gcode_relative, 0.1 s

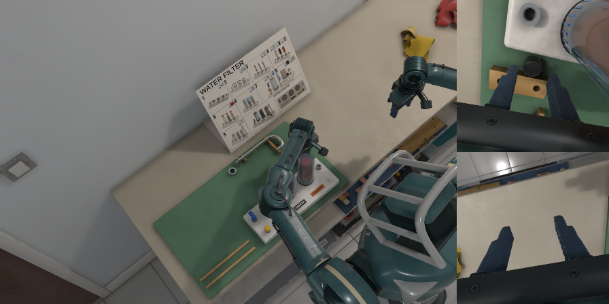R 361 -360 1062, 0 0 -100, 0 100 0, 54. L 512 -66 878, 1 0 -100, 0 100 0, 38. Base. Camera -45 462 2393, 44 -20 -88, -62 -78 -13

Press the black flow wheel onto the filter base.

T2 G91 G1 X0.2 Y0.0 Z-1.1
